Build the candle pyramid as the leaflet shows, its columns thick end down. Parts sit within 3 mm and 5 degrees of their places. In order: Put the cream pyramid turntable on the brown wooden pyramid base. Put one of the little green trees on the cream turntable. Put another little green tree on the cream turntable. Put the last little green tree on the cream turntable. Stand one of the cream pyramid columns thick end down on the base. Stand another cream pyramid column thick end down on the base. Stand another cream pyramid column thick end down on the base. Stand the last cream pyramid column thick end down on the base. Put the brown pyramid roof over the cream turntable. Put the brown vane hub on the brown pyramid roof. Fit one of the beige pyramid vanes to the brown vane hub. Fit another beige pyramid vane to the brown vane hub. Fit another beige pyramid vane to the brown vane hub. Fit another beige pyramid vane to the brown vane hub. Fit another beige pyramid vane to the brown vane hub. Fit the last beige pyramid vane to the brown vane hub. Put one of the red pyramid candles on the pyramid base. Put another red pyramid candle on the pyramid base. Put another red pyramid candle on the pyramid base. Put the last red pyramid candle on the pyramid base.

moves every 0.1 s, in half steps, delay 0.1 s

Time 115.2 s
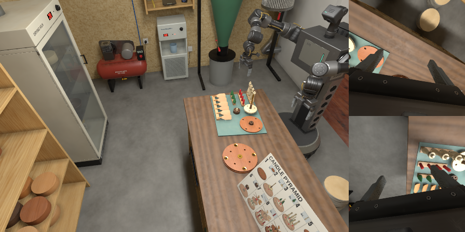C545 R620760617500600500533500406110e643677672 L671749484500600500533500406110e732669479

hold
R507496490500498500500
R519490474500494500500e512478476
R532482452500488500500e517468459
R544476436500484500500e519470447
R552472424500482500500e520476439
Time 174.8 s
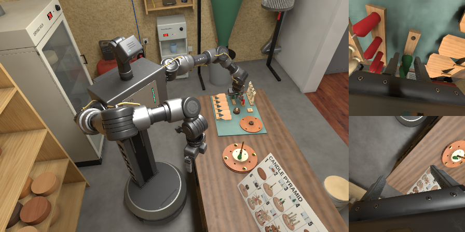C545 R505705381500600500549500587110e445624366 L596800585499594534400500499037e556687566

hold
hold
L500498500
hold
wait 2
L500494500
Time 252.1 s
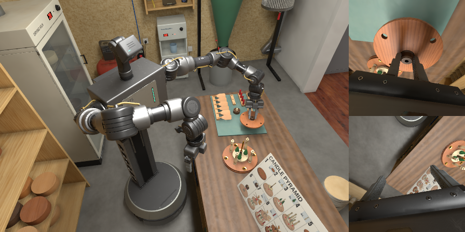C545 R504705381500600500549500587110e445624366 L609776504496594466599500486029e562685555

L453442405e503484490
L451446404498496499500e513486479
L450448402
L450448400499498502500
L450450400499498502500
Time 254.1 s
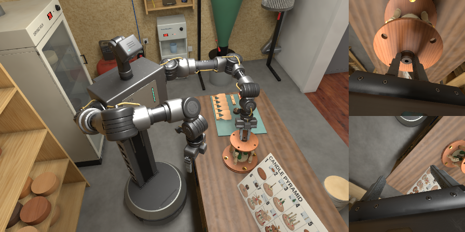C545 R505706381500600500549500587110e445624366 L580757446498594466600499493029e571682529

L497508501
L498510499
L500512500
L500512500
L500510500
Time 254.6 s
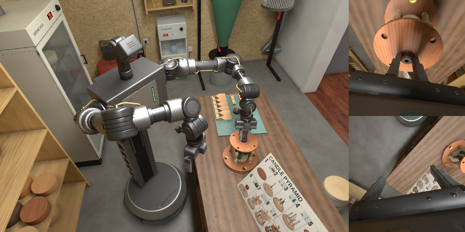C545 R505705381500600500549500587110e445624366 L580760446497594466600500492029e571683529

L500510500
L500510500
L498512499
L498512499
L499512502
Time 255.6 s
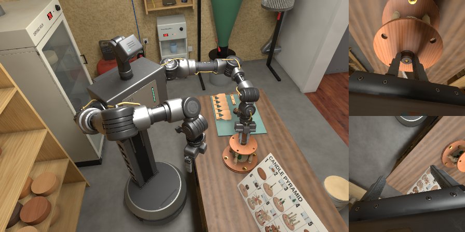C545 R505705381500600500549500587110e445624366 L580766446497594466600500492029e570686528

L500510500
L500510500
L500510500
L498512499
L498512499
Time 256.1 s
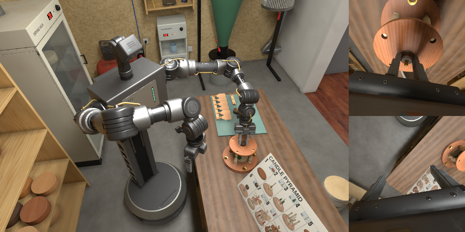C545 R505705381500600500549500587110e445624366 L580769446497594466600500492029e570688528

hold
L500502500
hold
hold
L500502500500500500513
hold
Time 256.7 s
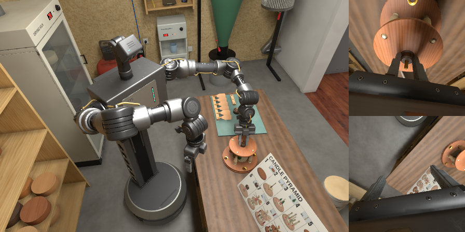C545 R504705381500600500549500587110e445624366 L580771446497594466600500492029e570689528

hold
hold
L498494499
L498482499
L500466500
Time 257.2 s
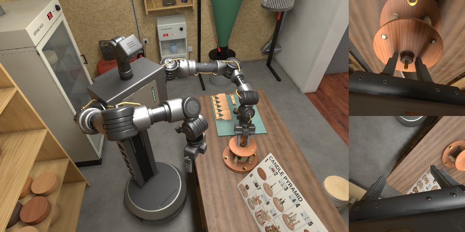C545 R505706381500600500549500587110e445624366 L580770446497594466600500492042e570689528

L499448502e504468506
L501442511500500500526
L505454537502502501500
L510474566504504501500
L514500595506508500500
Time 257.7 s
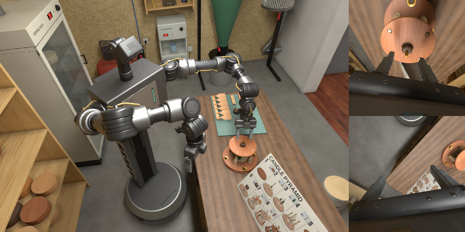C545 R504705381500600500549500587110e445625366 L580759451497594467600500491067e570683531

L516516608509510499500
L516528614511514499500
L515528610511514499500
L516530608511516497500
L515530612513516498500
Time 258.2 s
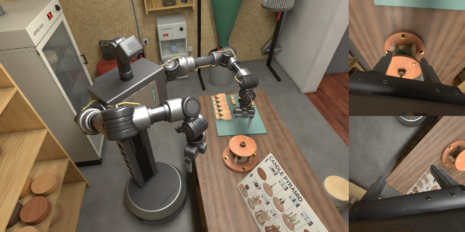C545 R505705381500600500549500587110e445625366 L584764477495596474598500481068e566682548

L516532612514516496500
L516530612514514496500
L516530612512516495500
L517530610512516495500
L517530610512516495500
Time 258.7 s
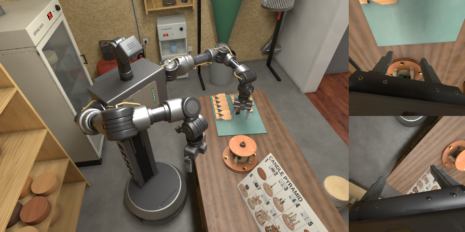C545 R505705381500600500549500587110e445625366 L588771505495599485595500468068e560682561

L517530610512514495500
L517528610512514495500
L517530610512514495500
L518532609512514495500
L517536604510512495500
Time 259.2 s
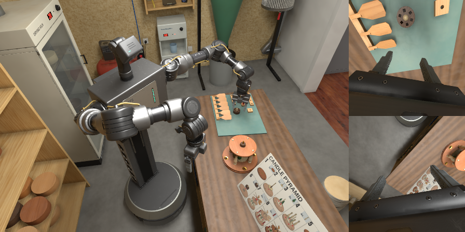C545 R505705381500600500549500587110e445625366 L593779533498600496590500456068e554681570

L514542586506508496500
L510546566503504497500
L507540538
L503532518503502499500
L501516504
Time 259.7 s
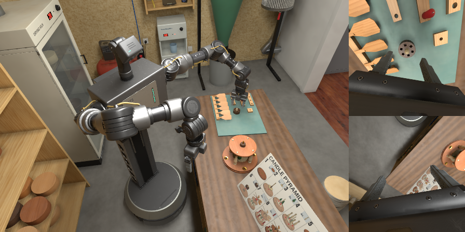C545 R505705381500600500549500587110e445625366 L596790550499600499587500451068e552683572

hold
hold
hold
L500512500e507498492
L500526500
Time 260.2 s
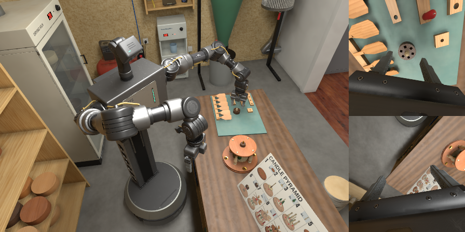C545 R504705381500600500549500587110e445625366 L596791551500600500587500451068e552683572

L501536498
L498542499
L500538500
L500534500
L500526500
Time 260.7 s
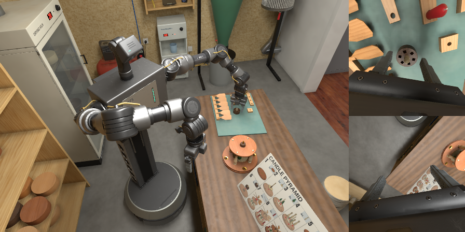C545 R505706381500600500549500587110e445624366 L596800551500600500587500451068e555686568

L498518499
L500508500
L500504500
hold
hold
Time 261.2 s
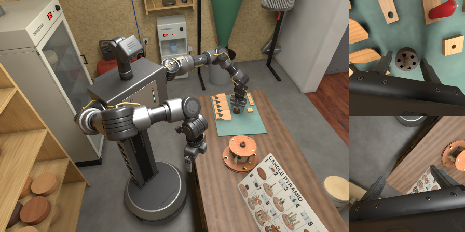C545 R505705381500600500549500587110e445624366 L596804550500600500587500451068e556689566

L498500499500500500460
L498500499500500500460
L500500500500500500460
L500498500500500500460
L500498500500500500460
L500498500500500500490
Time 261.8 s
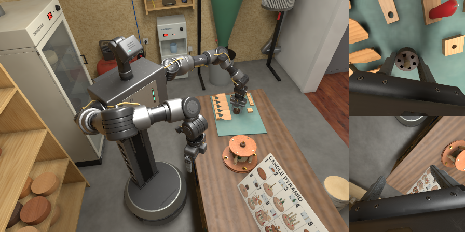C545 R505705381500600500549500587110e445624366 L596804550500600500587500451051e556689566

L500498500500500500490
L498494499500500500490
L498488499
L500484500
L500484500
hold
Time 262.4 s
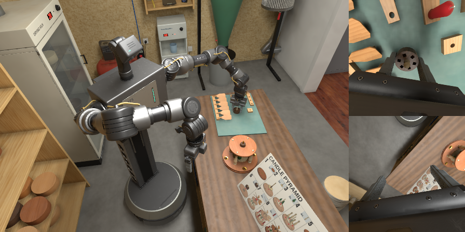C545 R505705381500600500549500587110e445624366 L596802550500600500587500451051e555688567

hold
hold
L505480491
L511462478
L525446454500506500500
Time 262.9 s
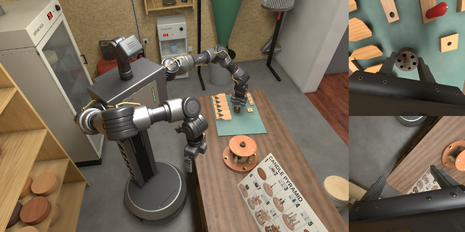C545 R505705381500600500549500587110e445624366 L597799549500600500587500451051e555687567

L538444428500512500500
L548446408500518500500
L552452403500524500500
L555458400500528500500e540496422
L553460401500528500500e543490411
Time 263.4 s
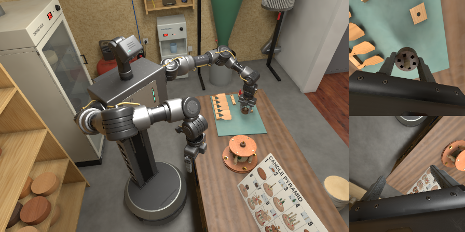C545 R505706381500600500549500587110e445624366 L607786530500600500579500439051e560685559

L549460400500530500500e538490407
L542460396500530500500
L530462394502530501500
L518458392502530501500
L501458391500530500500
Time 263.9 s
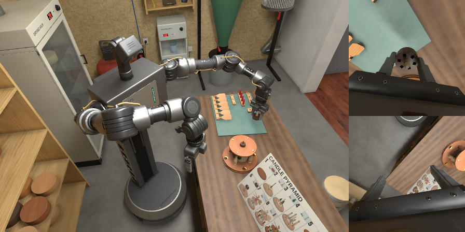C545 R505705381500600500549500587110e445624366 L617776504499600500561500421051e569683536

L487456391498530499500
L468456395500530500500e506464447
L454456401500530500500e508454456
L439458407500528500500e504454468
L431460413500528500500e502462473
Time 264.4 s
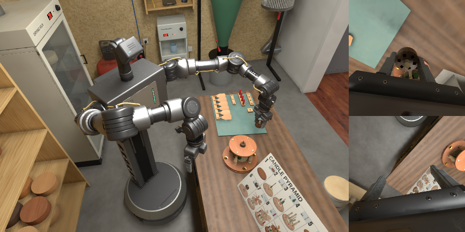C545 R505705381500600500549500587110e445625366 L611765478500600500538500408051e572676521

L423466419500530500500e500464468
L419466419499530502500e498460466
L416470421499526502500
L416476423499522502500
L423486425499516502500e496484448
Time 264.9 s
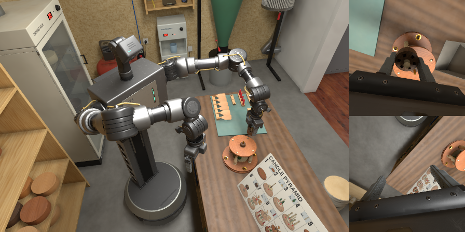C545 R504706381500600500549500587110e445625366 L591757458500600500515500401051e572667512

L434502437500510500500e494484446
L458518459e495496456
L481526481500502500500
L495522496
hold
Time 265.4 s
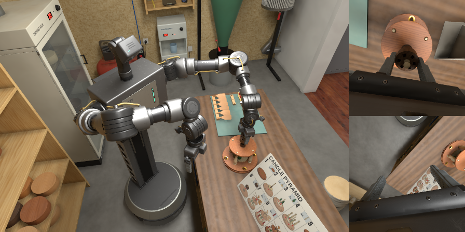C545 R504706381500600500549500587110e445624366 L580760447500600500508500400051e571665502

hold
L498498499
hold
hold
hold
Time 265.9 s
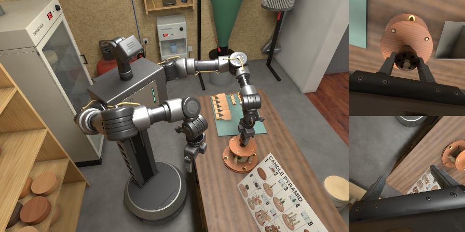C545 R504705381500600500549500587110e445624366 L580760447500600500508500400051e571666502

L500502500
L498502499
L496506499
L496508499
L500508500
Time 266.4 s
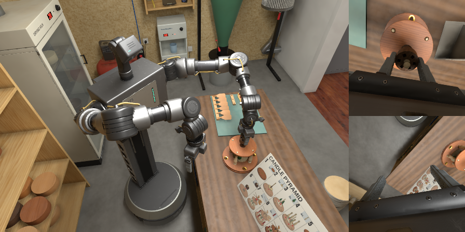C545 R505705381500600500549500587110e445624366 L579761447500600500508500400051e571666501

hold
hold
L499502502
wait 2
L500502500
L500504500
L500508500
L500514500
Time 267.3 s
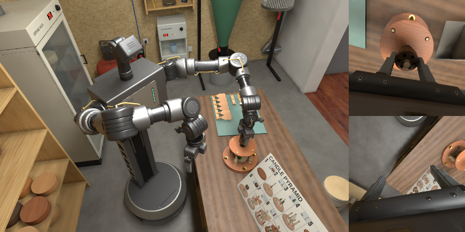C545 R504705381500600500549500587110e445624366 L579761447500600500508500400051e571667501

L500518500
L502500501
hold
hold
hold
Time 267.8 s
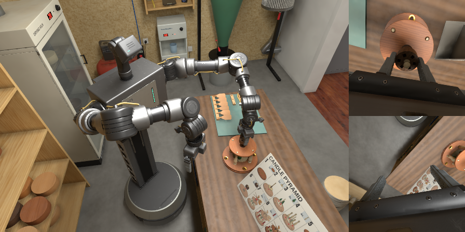C545 R504706381500600500549500587110e445625366 L579761446500600500508500400051e571667501

hold
hold
L500494500
L500490500
L500490500
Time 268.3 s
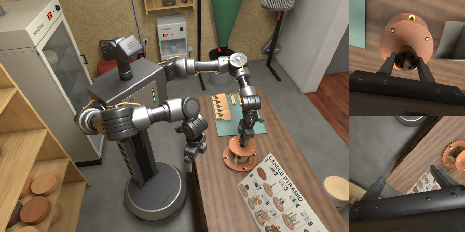C545 R504705381500600500549500587110e445624366 L579761447500600500508500400051e571667501

hold
hold
hold
hold
hold
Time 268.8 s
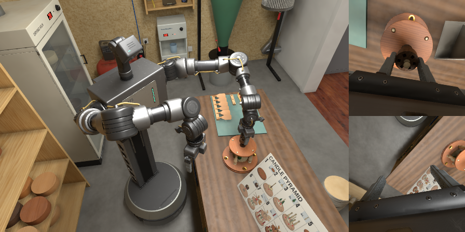C545 R504705381500600500549500587110e445624366 L579760447500600500508500400051e571666501

L499502502
L499504502
L499508502
L500508500
hold
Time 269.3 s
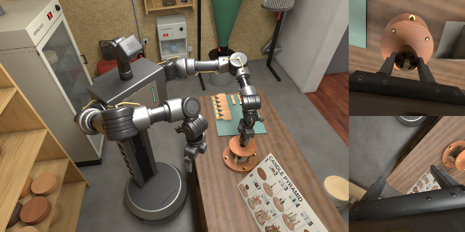C545 R504705381500600500549500587110e445624366 L579761447500600500508500400051e571666502

L500502500
L499500502
hold
L498498499
L498500499
hold
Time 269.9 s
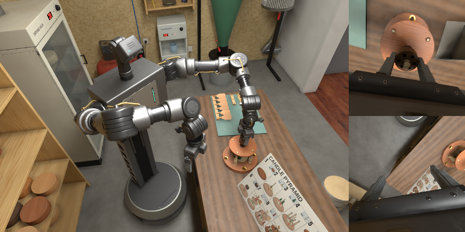C545 R505705381500600500549500587110e445624366 L579762447500600500508500400051e571667502

L500504500
L500508500
L500512500
L500512500
L500512500
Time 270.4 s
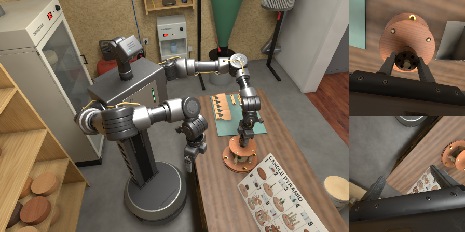C545 R505705381500600500549500587110e445624366 L579763447500600500508500400051e571668501

L500512500
L500510500
hold
L500502500500500500512
hold
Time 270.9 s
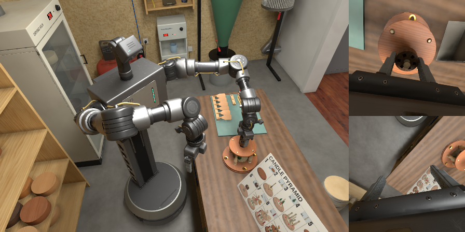C545 R504705381500600500549500587110e445624366 L579765447500600500508500400051e571669501

L500502500
hold
hold
hold
L500484500
L500468500
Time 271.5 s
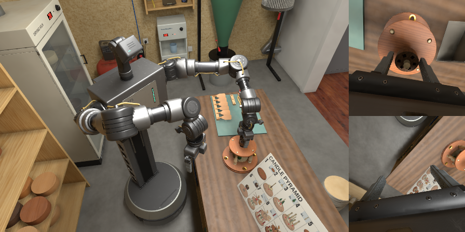C545 R504705381500600500549500587110e445624366 L579766447500600500508500400063e571670501

L500446500
L496432505500500500460
L493434527500500500460
L487452553502500501460
L482484582502502501460e502486580
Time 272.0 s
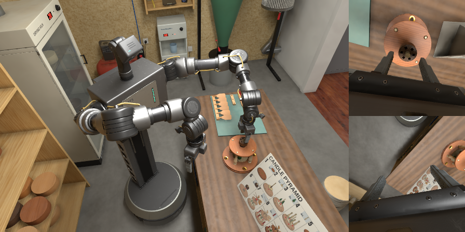C545 R505706381500600500549500587110e445624366 L579753448500600500508500400061e571662505

L478514600e500502597
L477534610499502502500
L476542608499502502500
L477544604500504500500
L475546603
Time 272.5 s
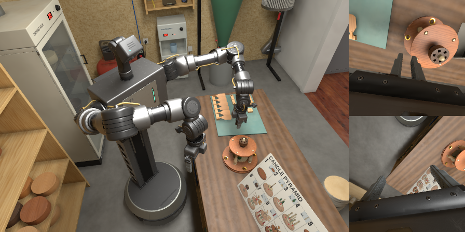C545 R505705381500600500549500587110e445624366 L574756472500600500507500400021e570664528

L477546604500502500500
L477548606500502500500
L477546606500504500500
L477546606
L478546602500502500500
